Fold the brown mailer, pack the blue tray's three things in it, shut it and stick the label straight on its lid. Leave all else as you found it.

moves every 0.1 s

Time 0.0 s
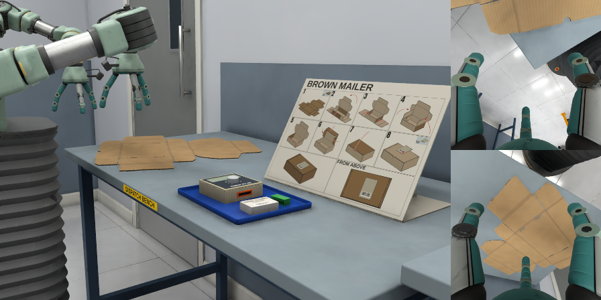C512 R429538599500600500451500587142t500418647i571541647m429541647e446487531 L366549670500600500549500413142t500582647i571459647m429459647e300467673

R499499498 L499498499
R499497498 L499497499
R499493499e500495501 L500493499e503494501
R500486499e500488501 L500486498e503487501
R500478499e500480501 L500478498e504479501
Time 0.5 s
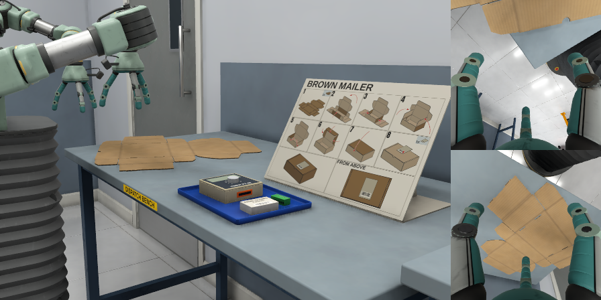C512 R428537599500600499451500587142t500418647i571541647m429541647e446486531 L366547670500600500549500413142t500582647i571459647m429459647e300465673

R500472498e500474501 L499472498e503474500
R499466498e499470501 L499466498e502470499
R499465498e499469501 L499465499e502469499
R499467499e499470501 L499466499e502470500
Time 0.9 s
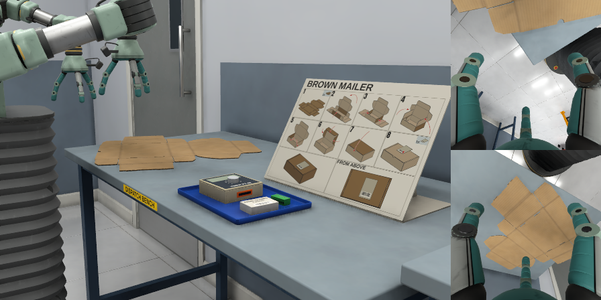C512 R429527599500600499451500587142t500418647i571541647m429541647e446477531 L366538670500600500549500413142t500582647i571459647m429459647e299456673

R500469499e500471502 L500469499e503471500
R500471499e500472501 L500470499e503472500
R500472499e500474501 L500472499e503473501
R499472498e500474501 L499471498e503473501
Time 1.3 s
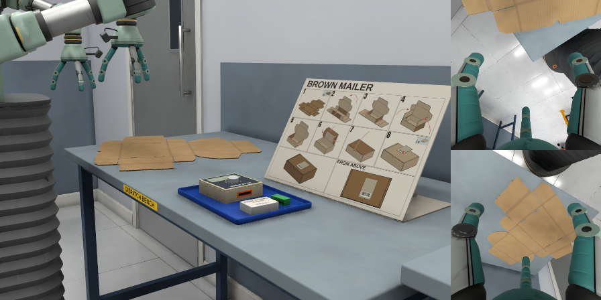C512 R429518599500600499451500587142t500418647i571541647m429541647e446467531 L366529670500600500549500413142t500582647i571459647m429459647e299447672

R499471498e500473501 L499471498e503472501
R499469498e500472501 L499469498e503471500
R499470498e500472501 L499469498e503471500
R500471499e500473501 L500470499e503472501
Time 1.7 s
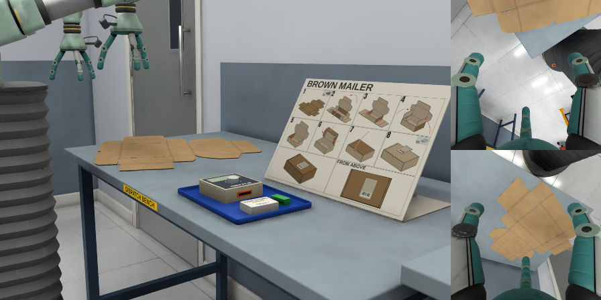C512 R428509599500600499451500587142t500418647i571541647m429541647e446458531 L366519670500600500549500413142t500582647i571459647m429459647e299438672

R500471499e500473501 L500470499e503472501
R500471499e500473502 L500471499e503472501
R499471498e500473501 L499471498e503472501
R499473498e501474501 L499473498e504473502
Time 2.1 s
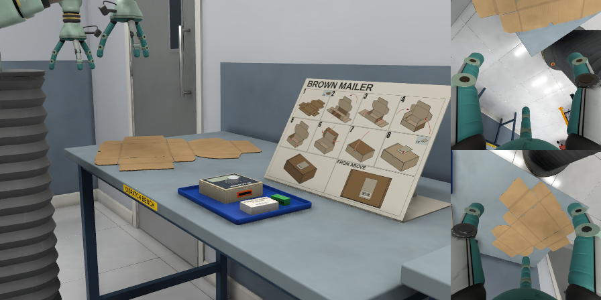C512 R429500599500600499451500587142t500418647i571541647m429541647e446449531 L366510670500600500549500413142t500582647i571459647m429459647e299429672

R499478498e502478501 L499478498e505476503
Re501485501 L499485498e505483503
R500493498
hold
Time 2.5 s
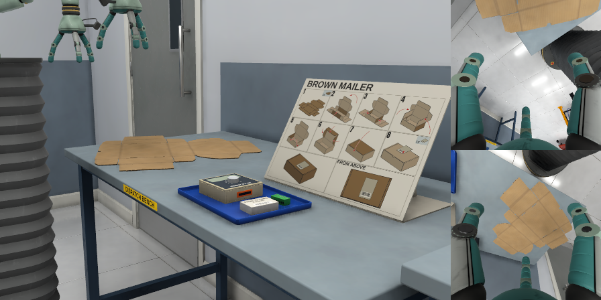C512 R429495599500600499451500587142t500418647i571541647m429541647e446443531 L366505670500600500549500413142t500582647i571459647m429459647e300423673

L500498499
hold
hold
hold
B500499501
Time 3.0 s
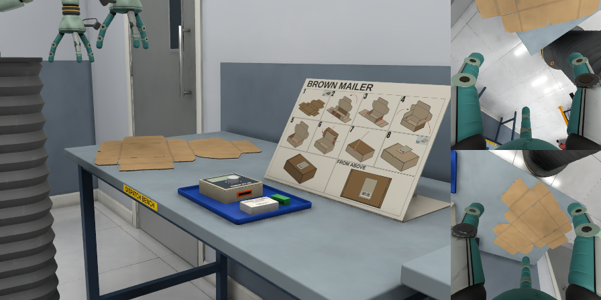C512 R429495599500600499451500587142t500418647i571541647m429541647e446443531 L366505670500600500549500413142t500582647i571459647m429459647e300423673

R499498499 B502493505
B506482511
B510469519
B514458526
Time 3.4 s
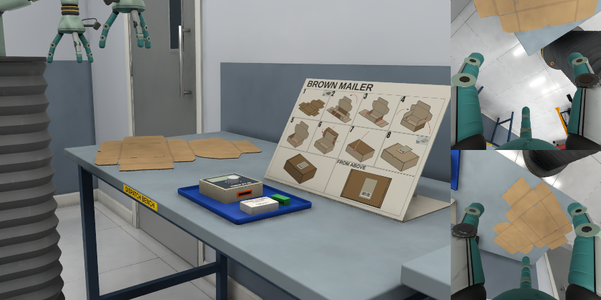C512 R432494597500600499448501585142t500418647i571541647m429541647e452443529 L367505665500600500552500415142t500582647i571459647m429459647e302422667

B517449531
B520443535
B521441538
B521441538
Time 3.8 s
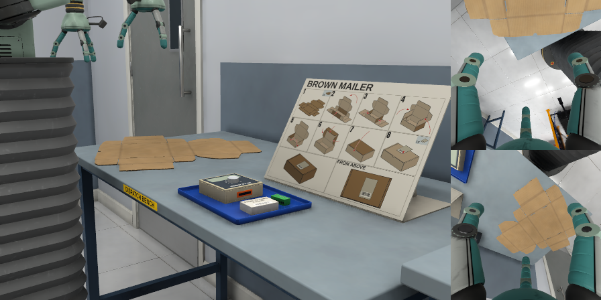C512 R448495590499600500439500579142t500418647i571541647m429541647e472443526 L376505651500600500561500421142t500582647i571459647m429459647e308422647

B520443536
B518447534
B515454529
B512464522
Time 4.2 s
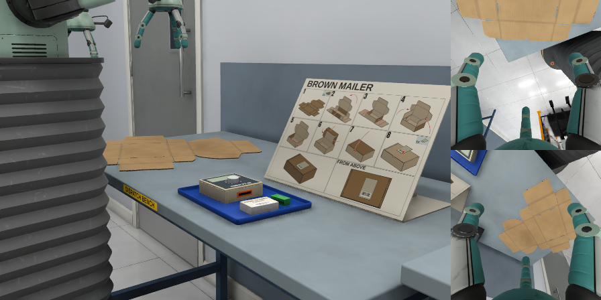C512 R460495586500600499432500573142t500418647i571541647m429541647e491443525 L383505640500600500568500427142t500582647i571459647m429459647e316423629

B508475515
B503488508
hold
hold
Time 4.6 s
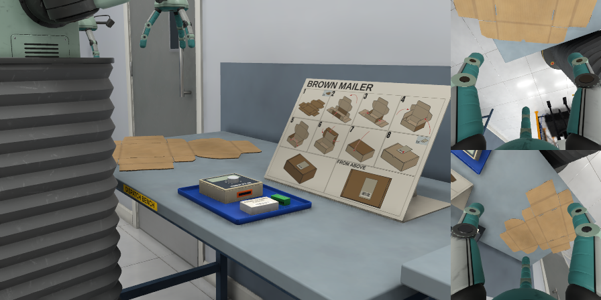C512 R463494586500600499430500572142t500418647i571541647m429541647e497443525 L384505638500600500570500428142t500582647i571459647m429459647e318423624

hold
hold
hold
hold
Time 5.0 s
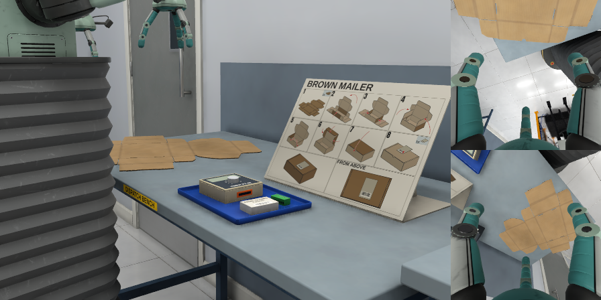C512 R462494586500600499430500572142t500418647i571541647m429541647e497443525 L384505638500600500570500428142t500582647i571459647m429459647e319422624

hold
hold
hold
hold
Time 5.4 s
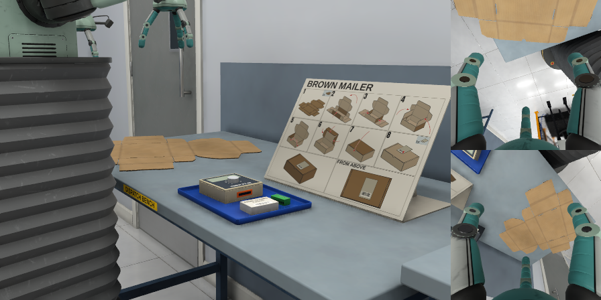C512 R462494586500600499430500572142t500418647i571541647m429541647e497443525 L384505638500600500570500428142t500582647i571459647m429459647e318423624

L500498498
hold
hold
Lt500498501i499501501m501501501
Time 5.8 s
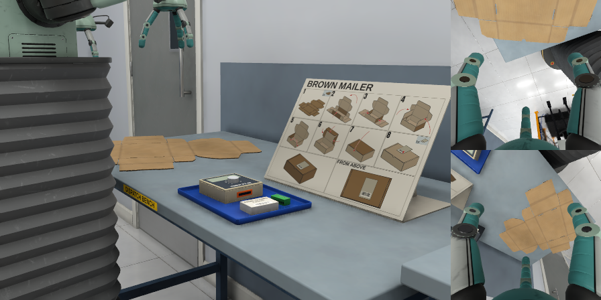C512 R462494586500600499430500572142t500418647i571541647m429541647e497443525 L384505638500600500570500428142t500582647i571459647m429459647e318422624

Lt500476508i493503504m507504504
Lt500443510i473513509m526515509
Lt500415498i454522509m544526509
Lt500409478i454523506m544526506
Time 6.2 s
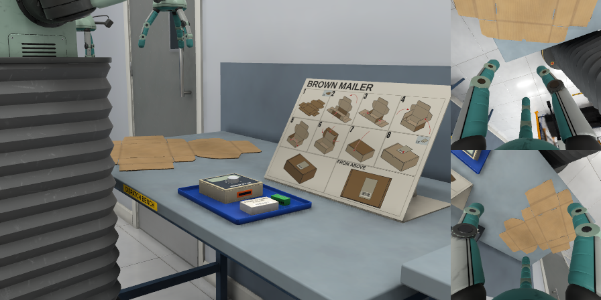C512 R462494586500600499430500572142t500418647i571541647m429541647e497443525 L384505638500600500570500428083t500531657i550469655m449471655e318423624

Lt500439476i467516502m531519502
Lt500471483i484508500m515509500
Lt500490492i490505499m509505499
Lt500502501i491506494m509505494
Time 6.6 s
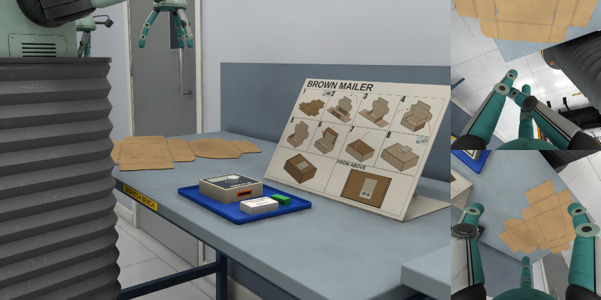C512 R462494586500600499430500572142t500418647i571541647m429541647e497443525 L384505638500600500570500428034t500470633i517485657m480489657e318422624

Lt500510506i492508481m510505481
Lt500521511i499505462m504502462
Lt500528513i506501458m496497458
Lt500518508i508497470
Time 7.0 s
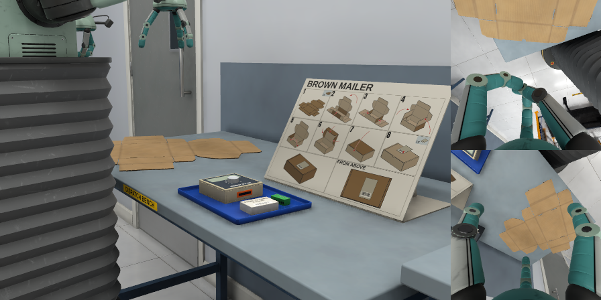C512 R462494586500600499430500572142t500418647i571541647m429541647e497443525 L384505638500600500570500428013t500488642i514494619m486494619e318422624

Lt500518509
Lt500506502i503497497m497498497
Lt500504501i501499498m499499498
Lt500502500
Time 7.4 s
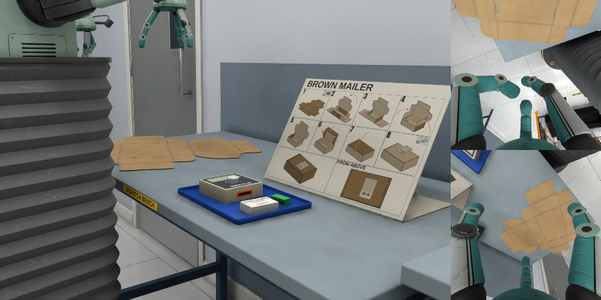C512 R462494586500600499430500572142t500418647i571541647m429541647e497443525 L384505638500600500570500428009t500500647i516491609m484491609e318422624

L500499498
L500499498499500499500
L501500497498500497500e500502501
L502501497497499495500e498503501
L503501496496499494500
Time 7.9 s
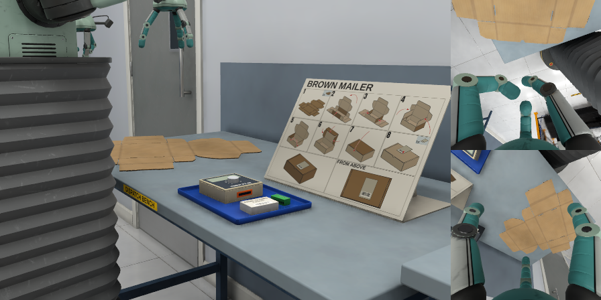C512 R462494586500600499430500572142t500418647i571541647m429541647e497443525 L384505638502600498570497429009t500500646i516491608m484491608e318423624

L504502495495498492500e495505501
L506502495494498490500e493505500
L508502495493498488500e492506500
L509501496492497487500e490508500
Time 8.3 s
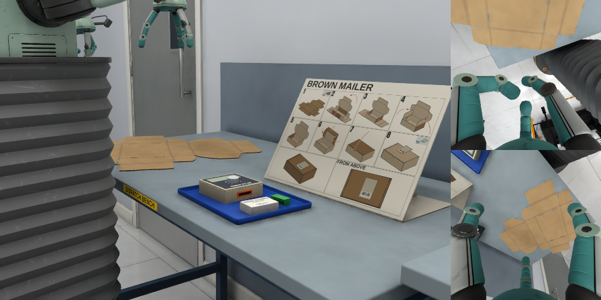C512 R462494586500600499430500572142t500418647i571541647m429541647e497443525 L386507637512599492570486430009t500500646i516491608m484490608e315424623

L511501498492496485500e489510501
L512500500492495482500e487511500
L514499502492493480500e485512500
L515497504492492478500e484514500
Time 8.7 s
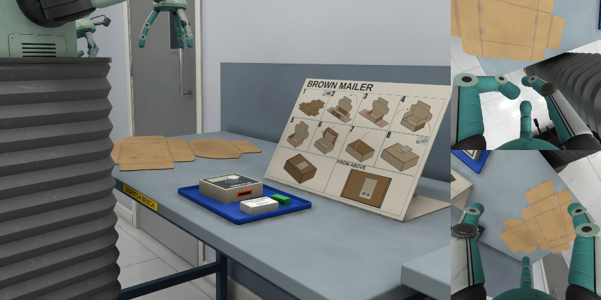C512 R462494586500600499430500572142t500418647i571541647m429541647e497443525 L390507636527595485570470435009t500500646i516491608m484490608e310428623

L516496508493490477500e483516500
L516494513494488476500e482518500
L515494519495485475500e482520500
L514493526496482475500e482522500
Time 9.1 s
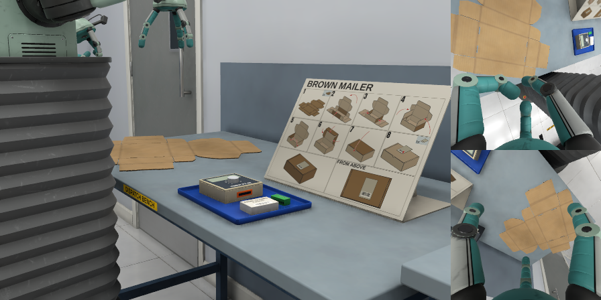C512 R462494586500600499430500572142t500418647i571541647m429541647e497443525 L396506640555582482565445448009t500500646i516491608m484490608e304433622

L511493532496479475500e482523500
L507494538496476475500e482525500
L502496544497474476500e482527500
L497499548496471478500e483529500
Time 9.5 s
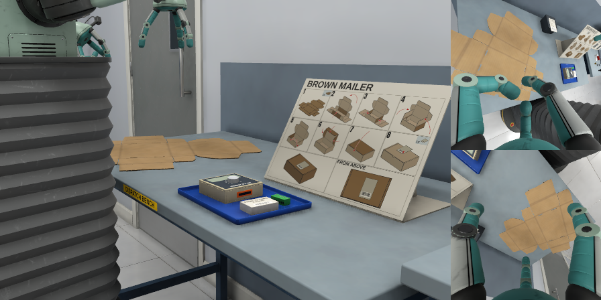C512 R462494586500600499430500572142t500418647i571541647m429541647e497443525 L400503652578562495557426466009t500500646i516491608m484490608e297440622

L491503550494468481500e485531501
L487506551491466482500e486532501
L483510550487465484500e488533502
L481514546483465484500e489534502
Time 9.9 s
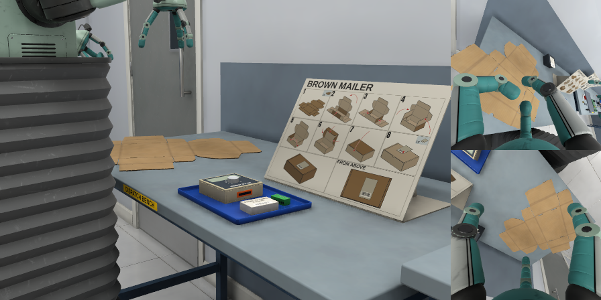C512 R462494586500600499430500572142t500418647i571541647m429541647e497443525 L398505670587546520548413492009t500500646i516491608m484490608e292449622

L481517542477465484500
L482519536472466483500
L485520530468468481500
L490519525464469478500
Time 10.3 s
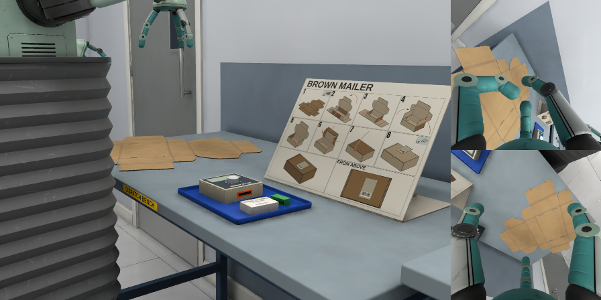C512 R462494586500600499430500572142t500418647i571541647m429541647e497443525 L393509682584539538530409527009t500500646i516491608m484490608e289460622

L495518519460471476500
L499518514457472474500e501536505
L503517509455474472500
L507517505453476471500
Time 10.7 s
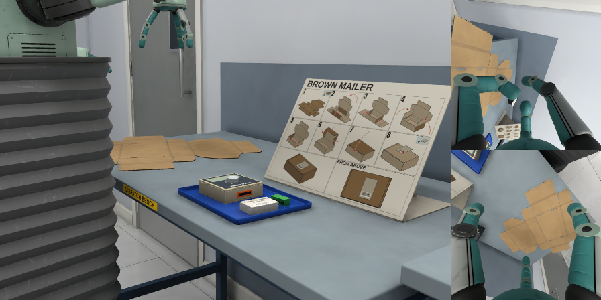C512 R462494586500600499430500572142t500418647i571541647m429541647e497443525 L391516690579537548487432573009t500500646i516491608m484490608e290471623

L510517502452478470500
L514517498451480470500
L518516495450481470500
L522514492449483471500
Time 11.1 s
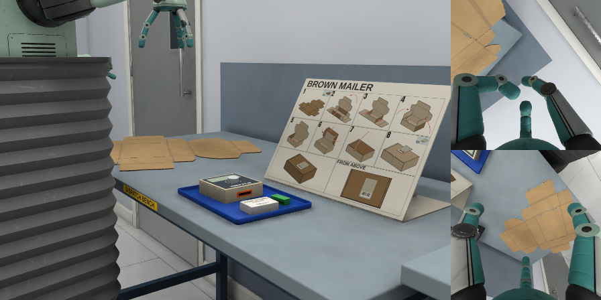C512 R462494586500600499430500572142t500418647i571541647m429541647e497443525 L395522691580537547454488588009t500500646i516491608m484490608e292482625

L526513489449485471500e515536505
L529511486449487472500
L532510483450489473500
L535509481451491476500
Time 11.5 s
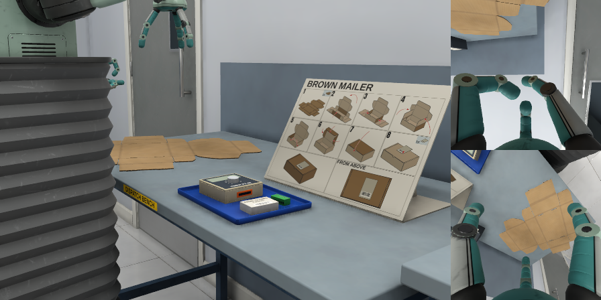C512 R462494586500600499430500572142t500418647i571541647m429541647e497443525 L404527688585535540447550569009t500500646i516491608m484490608e296492626

L540510478452495479500
L548512472454501483500e535539509
L554515466462509491500e543538511
L555518463475516499500e549533513
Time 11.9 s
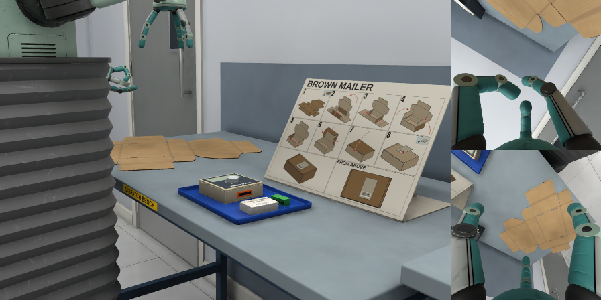C512 R462494586500600499430500572142t500418647i571541647m429541647e497443525 L418531681591534523459585532009t500500646i516491608m484490608e305503628

L550520463490522507500
L542522466502525512500
L533523470510527515500
L526523475515527516500
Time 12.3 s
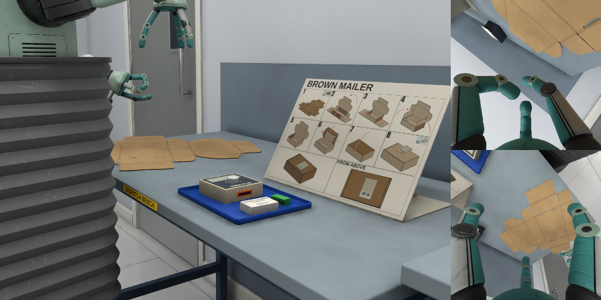C512 R462494586500600499430500572142t500418647i571541647m429541647e497443525 L432539669590544498460583538009t500500646i516491608m484490608e320510632

L520523480518527517500
L516522484519526517500
L512519488519525517500
L509517491519524517500
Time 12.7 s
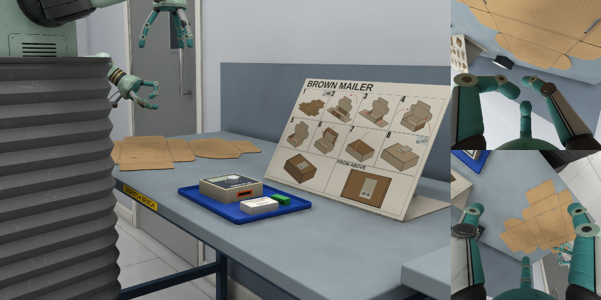C512 R462494586500600499430500572142t500418647i571541647m429541647e497443525 L438547664577561484461566564009t500500646i516491608m484490608e332511636

L506514494518523516500e537497507
L504511496517521515500e535496506
L502508498516520514500e533496505
L501505500514518513500
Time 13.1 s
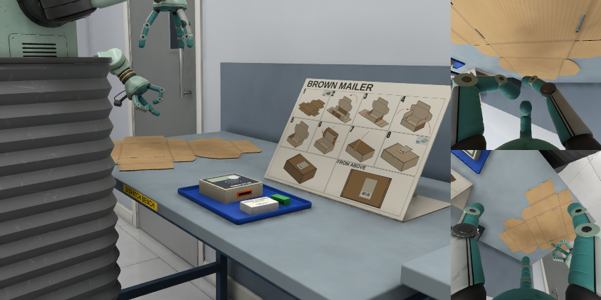C512 R462494586500600499430500572142t500418647i571541647m429541647e497443525 L439552662561577481469546584009t500500646i516491608m484490608e342509638

L500503502513517513500
L499501503512515512500
L499500503511513510500
L499499503510511509500
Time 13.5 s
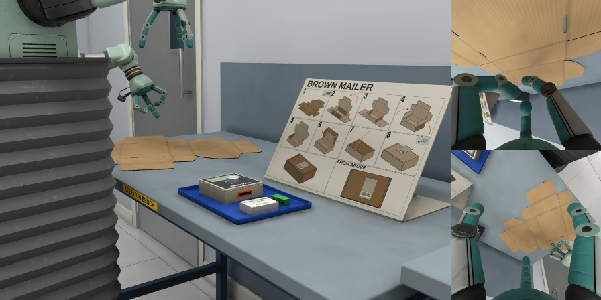C512 R462494586500600499430500572142t500418647i571541647m429541647e497443525 L439554664547586482480530593009t500500646i516491608m484490608e349506639

L499499502508510508500
L499498502506508507500
L499497502505506505500
L499497501504504503500
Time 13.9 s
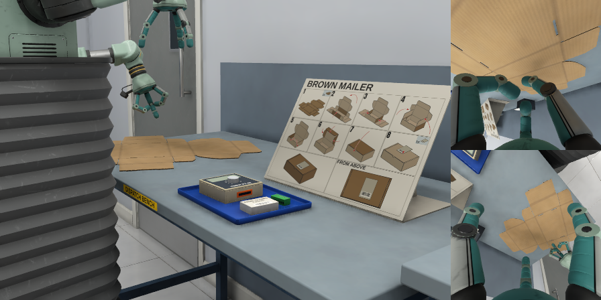C512 R462494586500600499430500572142t500418647i571541647m429541647e497443525 L438554665539591485487522597009t500500646i516491608m484490608e353504640

hold
L500498499501501501500
hold
hold
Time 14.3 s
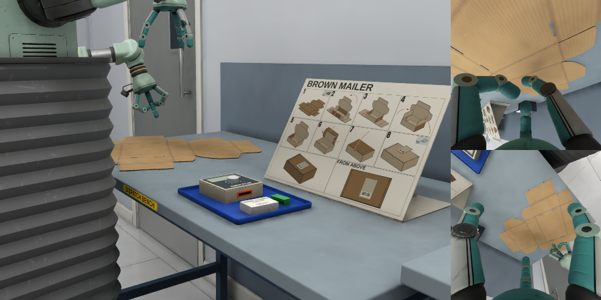C512 R462494586500600499430500572142t500418647i571541647m429541647e497443525 L438554665537592486489520597009t500500646i516491608m484490608e354504640

hold
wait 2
L499497498
L499497497
L499497497
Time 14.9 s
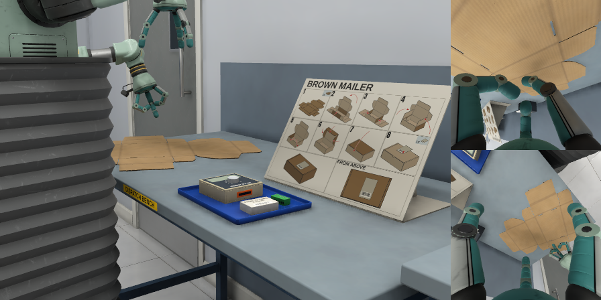C512 R462494586500600499430500572142t500418647i571541647m429541647e497443525 L438554665537592486489520597009t500500646i516491608m484490608e354503640

hold
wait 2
Rt500509504i496498502m504498502
Rt500540510i480490508m519489508
Rt500572506i458480510m540476510
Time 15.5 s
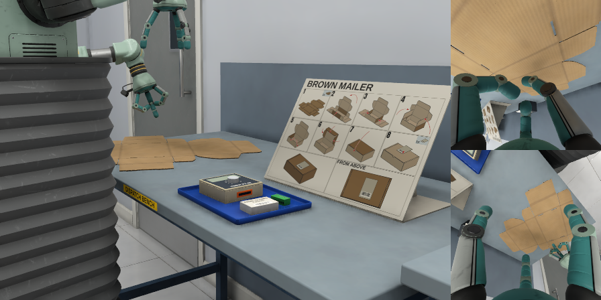C512 R462494586500600499430500572120t500440654i562536651m438536651e497443525 L438554665537592486489520597009t500500646i516491608m484490608e354503640

Rt500593487i447474506m551470506
Rt500580473i461481503m537478503
Rt500548476
Rt500519487i493496499m506496500
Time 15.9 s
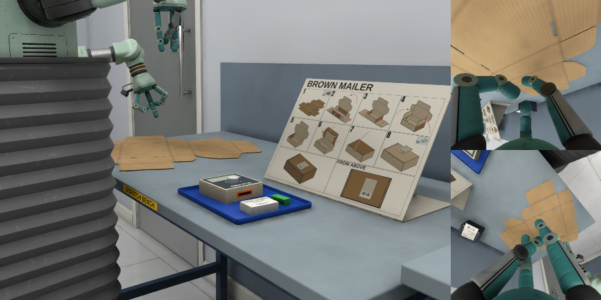C512 R462494586500600499430500572036t500530633i518515657m479511657e497443525 L438554665537592486489520597009t500500646i516491608m484490608e354503640

Rt500502498m504497498
Rt500494504i492494490m507496489
Rt500478513i496494472m507497472
Rt500475513i501496460m503499457
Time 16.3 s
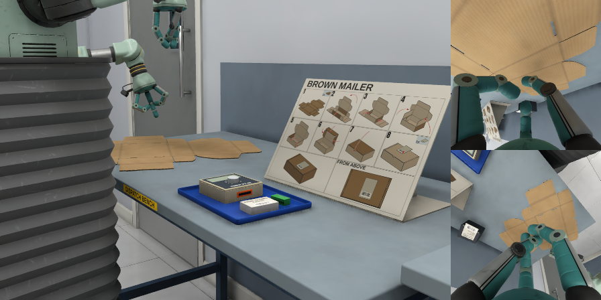C512 R462494586500600499430500572012t500521639i508506640m491505639e497443525 L438554665537592486489520597009t500500646i516491608m484490608e354503640

Rt500474511i507501463m497502464
Rt500480509i505504475m496505479
Rt500489505i502503490m498504492
Rt500497501i502502497m496503497
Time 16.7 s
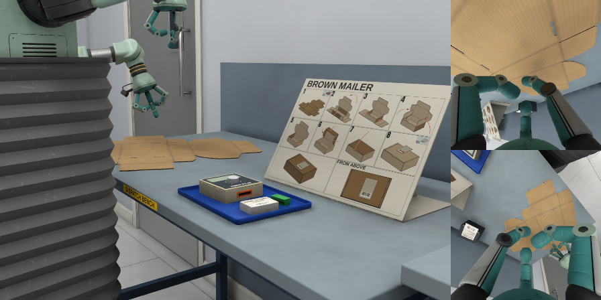C512 R462494586500600499430500572008t500501647i516509610m485509612e497443525 L438554665537592486489520597009t500500646i516491608m484490608e354503640

Ri501501498m498501497
Rm499501497
R498500498500499501500
R496501499500496502500
R494502499501494503500
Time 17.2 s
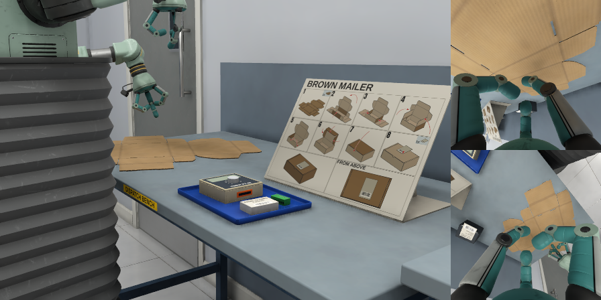C512 R462495586499600499429500570009t500500647i516510608m484510609e497443525 L438554665537592486489520597009t500500646i516491608m484490608e354503640

R492503499501491505500e501503500
R489505499502488507500e502503499
R486506499503486508500e502504499
R483507499504483510500e503506499
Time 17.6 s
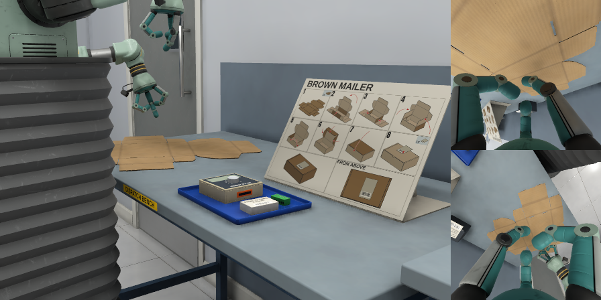C512 R458497586492600501420493560009t500500647i516510608m484510609e498444525 L438554665537592486489520597009t500500646i516491608m484490608e354503640

R480508500504481512500e503508500
R477508500505479514500e504509499
R474507500507478515500e505510498
R470506500509477517500e505511498
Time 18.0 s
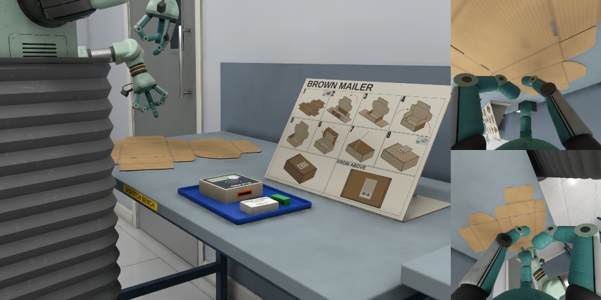C512 R450499587476597503411477540009t500500647i516510608m484510609e499446524 L438554665537592486489520597009t500500646i516491608m484490608e354503640

R467504500511476519500e505511498
R464502500513475521500e505513499
R463500501515476523500e507514496
R462497502517477524500e507515496
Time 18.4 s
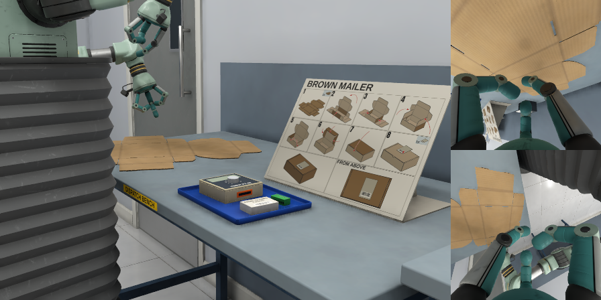C512 R438500588454588506412453510009t500500647i516510608m484510609e500450523 L438554665537592486489520597009t500500646i516491608m484490608e354503640

R462493503520479525500e507516496
R462489505522482526500e507515495 L500498498
R464485507524485526500e507517495
R467482510526489526500e507517495
